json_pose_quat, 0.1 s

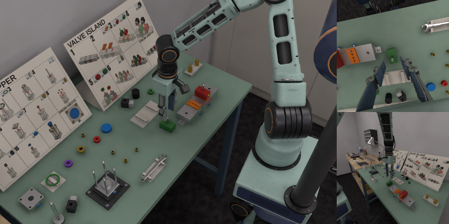R 428 -36 101, 0 0 -100, 7 100 0, 45. Base. Camera 8 765 1115, 31 -59 -75, -89 -46 0
{"arm": {"position": [0.428, -0.036, 0.101], "rotation": [0.000, 0.035, 0.999, -0.001], "gripper": 0.045}, "base": [0.000, 0.000, 0.000]}

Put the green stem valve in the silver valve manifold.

{"arm": {"position": [0.429, -0.037, 0.099], "rotation": [0.001, 0.036, 0.999, 0.000]}}
